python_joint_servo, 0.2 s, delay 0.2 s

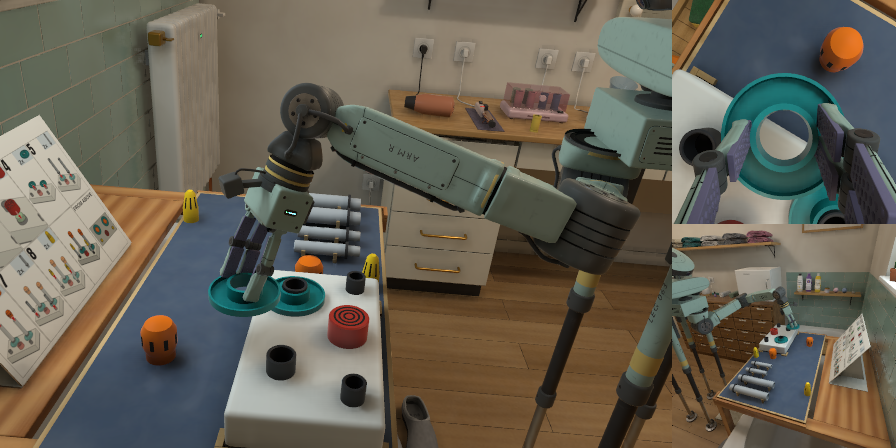R joints -71 104 77 87 93 89 -48, 790 281 175, 31 19 -93, 51 -86 0, 49. Torso joints 576. Base. Camera 671 929 603, 0 -89 -46, -100 -4 8
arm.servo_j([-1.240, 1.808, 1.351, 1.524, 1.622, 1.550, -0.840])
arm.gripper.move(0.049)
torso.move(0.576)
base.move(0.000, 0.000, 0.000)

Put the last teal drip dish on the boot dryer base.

arm.servo_j([-1.420, 1.773, 1.355, 1.622, 1.642, 1.531, -0.868])
arm.gripper.move(0.043)
